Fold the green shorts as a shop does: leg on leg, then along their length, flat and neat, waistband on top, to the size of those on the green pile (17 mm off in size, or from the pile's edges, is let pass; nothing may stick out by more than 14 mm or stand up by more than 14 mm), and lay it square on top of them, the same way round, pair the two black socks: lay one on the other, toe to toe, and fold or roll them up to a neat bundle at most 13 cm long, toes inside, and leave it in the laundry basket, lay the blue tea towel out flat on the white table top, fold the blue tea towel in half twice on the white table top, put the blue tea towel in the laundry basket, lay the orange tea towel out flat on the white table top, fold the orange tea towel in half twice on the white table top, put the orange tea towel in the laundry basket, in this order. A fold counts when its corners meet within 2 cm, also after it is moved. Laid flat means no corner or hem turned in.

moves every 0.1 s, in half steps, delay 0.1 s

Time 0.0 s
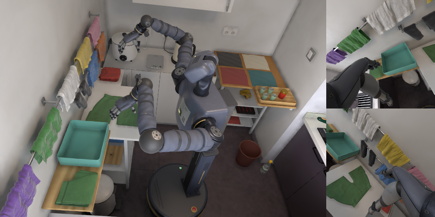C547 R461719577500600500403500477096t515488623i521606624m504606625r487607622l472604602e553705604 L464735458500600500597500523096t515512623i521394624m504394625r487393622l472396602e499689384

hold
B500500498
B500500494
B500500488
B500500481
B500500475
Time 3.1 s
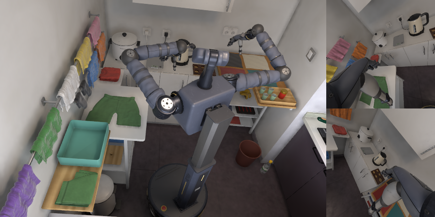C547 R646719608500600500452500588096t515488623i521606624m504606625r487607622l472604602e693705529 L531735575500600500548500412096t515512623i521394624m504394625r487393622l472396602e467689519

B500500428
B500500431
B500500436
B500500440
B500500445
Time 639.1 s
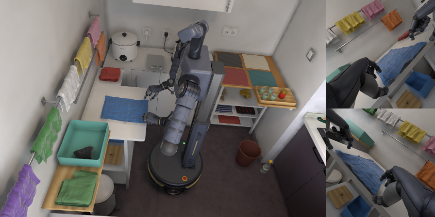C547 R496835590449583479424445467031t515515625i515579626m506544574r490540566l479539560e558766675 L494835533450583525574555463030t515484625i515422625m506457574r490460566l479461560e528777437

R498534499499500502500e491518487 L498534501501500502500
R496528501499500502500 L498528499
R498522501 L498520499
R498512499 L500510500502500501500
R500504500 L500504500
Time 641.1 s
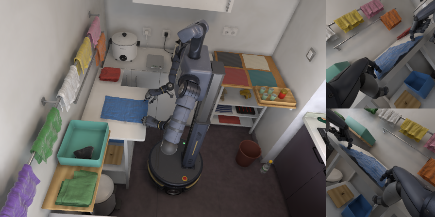C547 R495844590447582478425443467031t515515625i515579626m506544574r490540566l479539560e557771671 L493844533449582526573558463030t515484625i515422625m506457574r490460566l479461560e528780440

R517500498 L517502498
R517502498 L517500498
R517502498 L517500498
R516502500 L515500498
R516500500 L515502498
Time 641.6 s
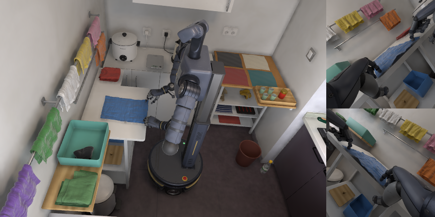C547 R499844590447582478425443467031t515515625i515579626m506544574r490540566l479539560e559771671 L497844533449582526573558463030t515484625i515422625m506457574r490460566l479461560e530781440

R516500500 L515502500
R511500499 L510500501
hold
hold
hold
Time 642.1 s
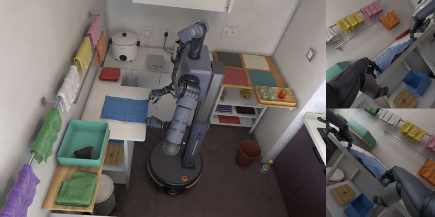C547 R502844590447582478425443467031t515515625i515579626m506544574r490540566l479539560e560771672 L500844532449582526573558463031t515484625i515422625m506457574r490460566l479461560e532781440

R498498499 L501496504
R498496499 L499490510
R496494501 L500486516
R493492502 L499486520498500499500
R491492502 L499488525
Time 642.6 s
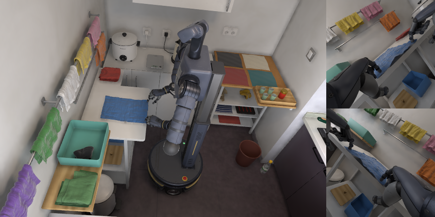C547 R502844590447582478425443467031t515515625i515579626m506544574r490540566l479539560e560770672 L500843534449582526573558463031t515484625i515422625m506457574r490460566l479461560e532782441

R492494500498502501500 L500490529
R492496500 L502494532
R494496500500500500500 L502496532
R492496500 L502496532e493516525
R492496500 L501496534e493516527
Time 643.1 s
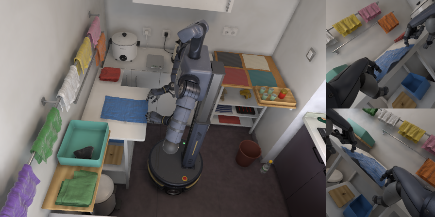C547 R500842590447582477425442468031t515515625i515579626m506544574r490540566l479539560e559770672 L500841542449582526573557463031t515484625i515422625m506457574r490460566l479461560e531786445

R490498499 L499498533e494518528
R489498501 L500500531e499518527
R487500501 L501502534e498516529
R487500501 L502506532
R490500499 L499512525
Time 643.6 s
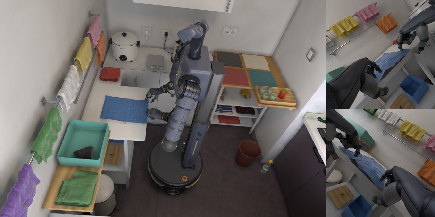C547 R497841590447582478425442468031t515515625i515579626m506544574r490540566l479539560e558770672 L500840550449582526573557463031t515484625i515422625m506457574r490460566l479461560e530790453

R494500500 L500518516
L500518508
R500502500 L501516502
hold
hold
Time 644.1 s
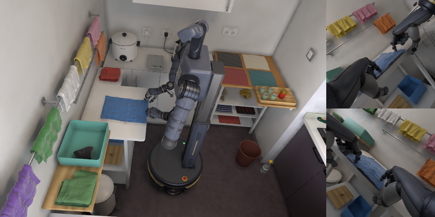C547 R495842590447582478425442468031t515515625i515579626m506544574r490540566l479539560e558770672 L500844555449582526573557463031t515484625i515422625m506457574r490460566l479461560e531793457

hold
L499492498
L497484495
L496482493
L495482488
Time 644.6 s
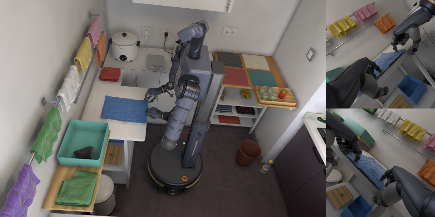C547 R495842590447582478425442468031t515515625i515579626m506544574r490540566l479539560e558770672 L500843554449582526573557463031t515484625i515422625m506457574r490460566l479461560e530792456

L493488479
L491492471
L489496464e490480470
L488498459
L488500461
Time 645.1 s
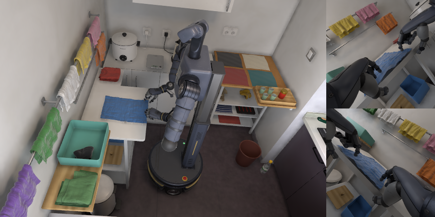C547 R495842590447582477425442468031t515515625i515579626m506544574r490540566l479539560e558770672 L498840548449582526573557463031t515484625i515422625m506457574r490460566l479461560e529789450

L487500463
L489500466
L489502466
L491506466
L490506468
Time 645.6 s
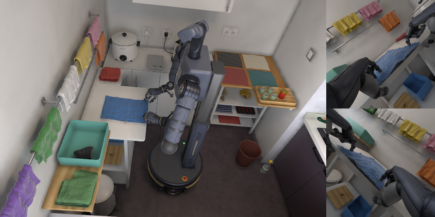C547 R495842590447582478425442468031t515515625i515579626m506544574r490540566l479539560e558770672 L495840538449582526573557463031t515484625i515422625m506457574r490460566l479461560e529783443

L492506475
L495504482
hold
L499500498
hold
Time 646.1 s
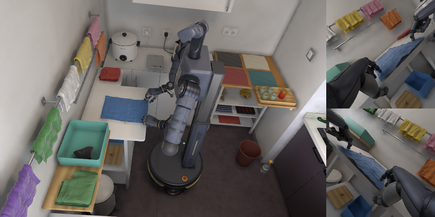C547 R495842590447582478425442468031t515515625i515579626m506544574r490540566l479539560e558770672 L493841532449582526573557463031t515484625i515422625m506457574r490460566l479461560e530780439

hold
R500504500 L500504500
R500508500 L500510500e495502505
R500510500 L502512501e494502507
R500510500 L500510500
R500510500 L500510500
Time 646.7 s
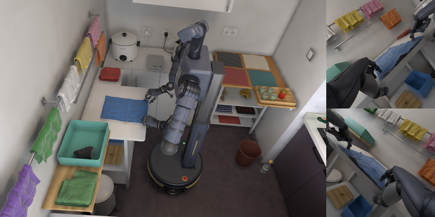C547 R495843590447582477425442468031t515515625i515579626m506544574r490540566l479539560e558771672 L493843532449582526573557463031t515484625i515422625m506457574r490460566l479461560e529780439

R500510500 L502510501
L500508500502500501500
hold
L500502500
Ri500499500
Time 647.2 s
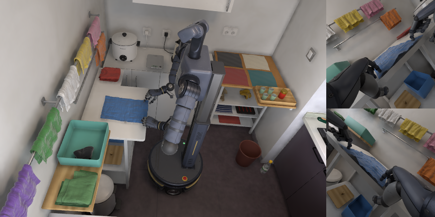C547 R495845590447582477425442468032t515515625i515579626m506544574r490540566l479539560e558772671 L493845532449582526573558463031t515484625i515421625m506457574r490460566l479461560e529781440

Ri500498500
R500502500
R500504500 L500504500i499502501
hold
Li500503500
R504504499i500497500 L504502499
R511504499501500498500 L511502499i501504500
R517502498i500496499 L517502498i501505500
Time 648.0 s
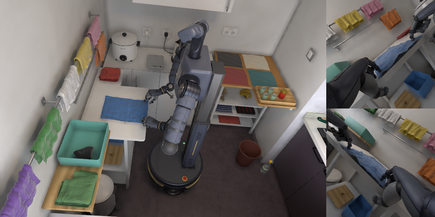C547 R495845590447581477425442468032t515515625i515580626m506544574r490540566l479539560e558772671 L494845533448581527573558463032t515485625i514420626m506457574r490460566l479461560e529781440

R519502499i501494499 L519502499
R519502499 L519504499
R519502499 L517504498i500505499
R517502498i501495500 L517504498
R515502500 L517502498i501506499
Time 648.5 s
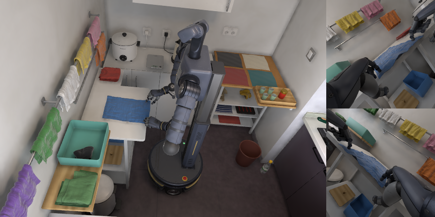C547 R499845590447582478425442468032t515515625i515579625m506544574r490540566l479539560e559771671 L497845532448581527573558464032t515485625i515420626m506457574r490460566l479461560e531781440

R510502501i501494500 L513502499
hold
Li501505500
hold
Rt500504499i500498500 Lt500496500i500502500
R502504501499500504500t500505499i500499500 L501504502501502504500t500495500i500500501
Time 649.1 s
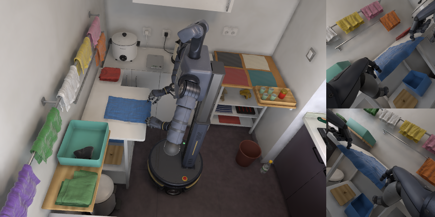C547 R502845590447582478425442468032t515515625i515579625m506544574r490540566l479539560e560771671 L500845532448581527573558464030t515485625i515422625m506457574r490460566l479461560e532782440

R502504501495500509500t500505500i500500501 L501504502502502509500t500495500i500499500
R500504500493500517500t500499500i500499500 L499504504506500514500i500505500
R499506498492500523500t500504500i500493500m500500499r500500499l500500499 L498506506511500520500t501492498i501513498m500500498r500500498l500500498
R499508496489500524500t500502500i500497500m499500500r500500501l500499500 L498508506512500524500t500499500i500505500m500500501r500500499l501500500
R498508493489500524500i500495500m500500501r500500501 L501510504512500524500t500498500m500500501
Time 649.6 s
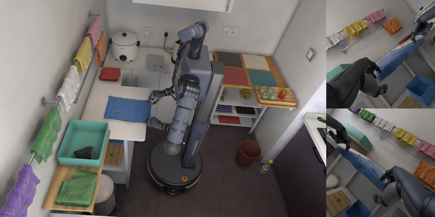C547 R502846590436572473434431472026t515520624i515578625m506544574r490540565l479539559e561774669 L499845533439572531564569467020t515476624i515425625m506457573r490460565l478461559e533784442

R495506495489500526500t500501500m500500501r500500501 L500508506512500524500t500492499i501509499m500500499r500500499l500500499e498522531
R493504494489500526500t500510498i501488498m500500498r500500498l501501498 L496506507514500525500t500499500i501503500m499500500r500500501l500500501
R493504494491500526500t500501500i500497500m500500499r500500499l500501500 L492504508514500525500t500494499i501509499m500500498r500500499l500500499
R491502493491500525500t500508499i501490499m500500498r500500498l500501499 L492502508510500524500t500507501i500501501m500500501r500500501l500500501
R493500494493498519500t500495501i500500501m500500501r500500501l500500501 L494500507509500519500
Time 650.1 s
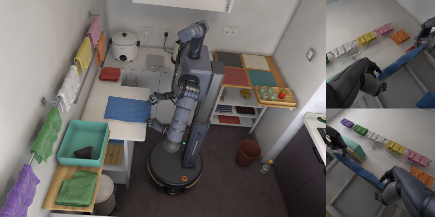C547 R500846588421552467452415480017t515526624i515573625m506544573r490540565l479539559e560782661 L498846535424552539547585476014t515472624i515429625m506457573r490460565l479461559e534790450

R493498494494500513500i500501500 L495500505507500512500
R497500497m500500502 Li500499500
R498500499499500502500 L498500501501500502500
L500500500
hold
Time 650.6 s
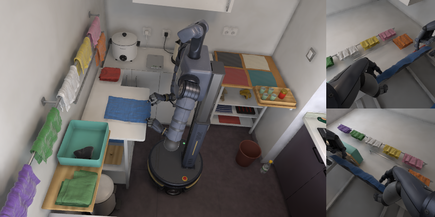C547 R499846587418544465459410482021t515522624i515572625m506543574r490540566l479539559e559785657 L497846536420544541539590480022t515479625i515427626m506457574r490460566l478461560e534792454

Rt500505500i500496500 Lt500495500i500506500
R502498501t500506500 L501498498t500494500i500507500
R502496501i500495500 L502494499t500494500i500507500
R502494501501500498500t500504500i500495500 L502494499499500498500t500495500i500507500
R502494501t500504500i500495500 L502494499t499495500i500507500
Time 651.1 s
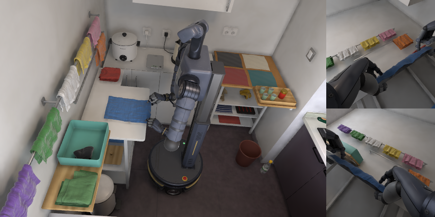C547 R499845587418544465459410482013t515527624i515568625m506543574r490540566l479539559e559785658 L497845536420545541539590479013t515473625i515434626m506457574r490460566l478461560e534792454

R504494501t500504500i500495500 L502494499t500495500i501508500
R504494501501500498500t500504500i500495500 L502494499t500495500i501509499
R502492501t500504500i500495500 L502494499t500495500i501510499
R502494501t500504500i501495500 L502494499499500498500t500495500i501510499
R502494501t500504500i501495500 L502494499t499495500i501509499
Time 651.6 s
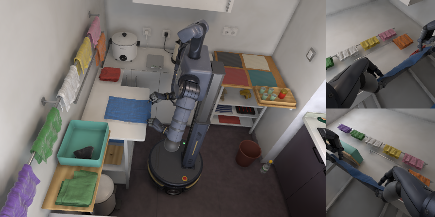C547 R500843587418546465458411482004t515533624i516560626m506543574r490540566l479539559e560783660 L498843536421546540540589479001t515465625i516442627m506457574r490460566l478461560e534791452

R502494501501500498500t500504500i501495500 L502494499t500495500i502510498
R502494501t499504500i500495500 L504494499501500498500t500494500i501505499
R503494503t499504500i500495500 L504496499t500494500
Rt500504500i501494499 Lt500492499
R500498500t500505500i501494499 L500498500t500492499
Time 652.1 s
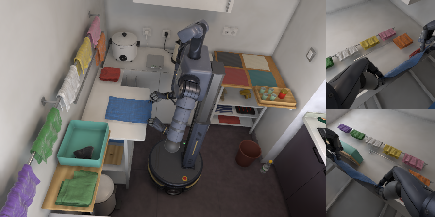C547 R500842588419547465457412482000t515538625i516554626m506543574r490540566l479539559e560782661 L499842535421547540542588479000t515460626i517446626m506457574r490460566l478461560e534790451

Rt500507500i501493498 Lt501490496i501512496m500500499r500500499l500500499
Rt500508499 Lt502482492i503520492m500500497r500500497l501500497
R500500500t501508497i501493498 Lt503474489i505528487
Rt502516493i503485494m500500497r500500498l500500498 Lm500500497r500500497l501499497
Rt503524490i504477490r500500497 Lm500500497r500500497l501499497
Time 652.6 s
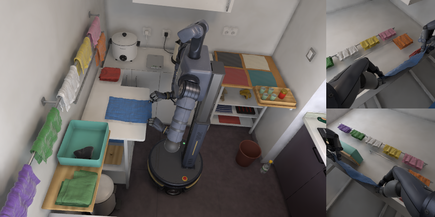C547 R500842588419547465457412482000t515539626i517552626m506543574r490540566l479539559e560782661 L499842535421547540542588479000t516459625i518446626m506457571r490460563l479461557e534790450

Rt503526489i504476489m500500497r500500497l501500497 Lm500500497r500500497
Rm500500497r500500497 Lm500500497r500500497l500500498
Rm500500497r500500497l501501498 Lm500500497r500500497l500500498
Rm500500497r500500497l501501498 Lm500500497l500500498
R500498500501500498500m500500497r500500497l500500498 Lm500500497r500499498l500499498
